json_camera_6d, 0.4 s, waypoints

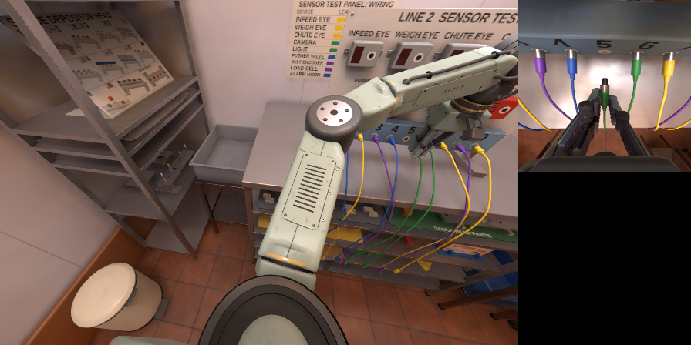R 485 -67 521, 3 58 82, 98 13 -13, 13. Base. Head 10 45. Camera 1313, 0 -71 -71
{"arm": {"position": [0.485, -0.067, 0.521], "rotation": [0.178, -0.807, 0.563, 0.983, 0.129, -0.127], "gripper": 0.013}, "base": [0.000, 0.000, 0.000], "head": [0.173, 0.785]}

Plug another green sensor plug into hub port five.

{"arm": {"position": [0.489, -0.091, 0.544], "rotation": [0.187, -0.804, 0.564, 0.982, 0.135, -0.133], "gripper": 0.000}, "base": [0.000, 0.000, 0.000], "head": [0.172, 0.784]}
